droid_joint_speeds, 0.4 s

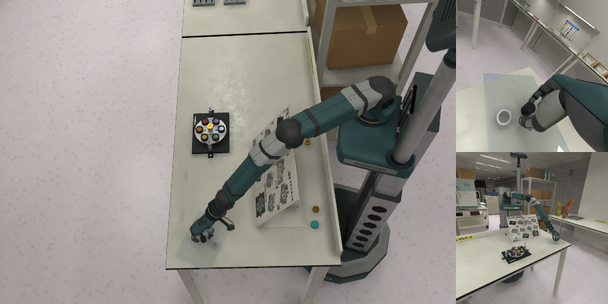R joints -44 85 56 1 12, 559 516 923, -6 11 -99, 82 57 2, 20, tips 16 22 124, 15 71 126, 6 44 74. Torso joints 899. Base. Camera 191 1030 2565, 21 -48 -85, -95 -31 -6

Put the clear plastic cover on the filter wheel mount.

[0.03, -0.04, 0.29, -0.45, 0.89, 0.79, 0.000, 0.000, 0.000, 0.000, 0.000, 0.000, 0.000, 0.000, 0.000, 0.000, 0.000, 0.000, 0.000]
